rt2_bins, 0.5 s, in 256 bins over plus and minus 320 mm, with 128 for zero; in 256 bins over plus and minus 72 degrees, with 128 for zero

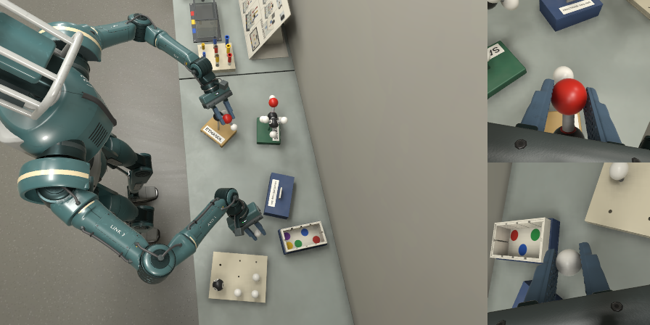R 581 -348 114, 49 -48 -73, -87 -34 -36, 25. L 520 86 168, 38 -67 -64, -87 -49 -1, 35. Base. Camera 430 -539 1292, 11 36 -93, 99 -13 6

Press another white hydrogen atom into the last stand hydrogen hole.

0 123 180 136 187 113 119 199 131 131 128 127 128 152 255 128 128 128
